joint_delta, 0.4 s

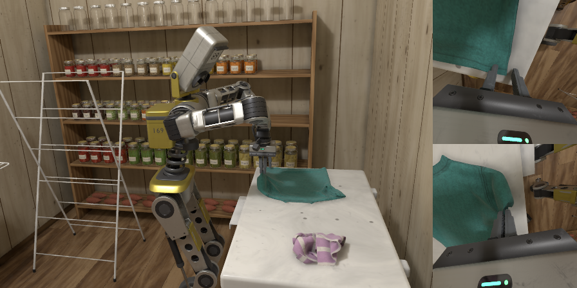R joints 105 13 -115 107 -81 65 4, 359 -9 933, -1 0 -100, -100 9 1, 4. L joints 99 53 -125 121 -105 62 -24, 370 217 872, 8 -1 -100, -99 9 -9, 30. Torso joints 438. Base. Camera 388 -1528 1535, -14 94 -30, 99 13 -4

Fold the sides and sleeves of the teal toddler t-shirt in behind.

R500500500500500500500501 L491496498495491494503500 B500500500
